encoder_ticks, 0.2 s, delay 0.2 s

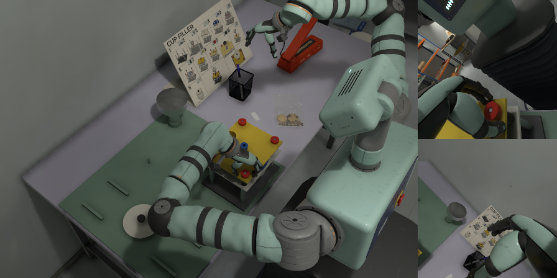R joints 112 86 -74 117 -120 96 -151, 475 -240 1192, 0 0 -100, 100 0 0, 81, tips 13 -10 103, 18 89 104, 3 90 105. L joints 78 42 -70 108 137 -85 -41, 336 16 937, 1 0 -100, 78 63 1, 40, tips 14 -13 104, 20 -65 105, 5 -66 105. Torso joints 249. Base. Camera -29 643 1993, 40 -49 -78, -78 -62 -1
3321,3026,1208,3374,680,3135,330,81,13,-10,103,18,89,104,3,90,105,2934,2523,1249,3280,3606,1081,1580,40,14,-13,104,20,-65,105,5,-66,105,249,0,0,2048

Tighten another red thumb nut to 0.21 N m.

3321,3027,1208,3374,680,3135,330,81,13,-10,103,18,89,104,3,90,105,2943,2525,1253,3284,3615,1079,1587,40,13,-13,104,19,-66,105,5,-66,105,249,0,0,2048
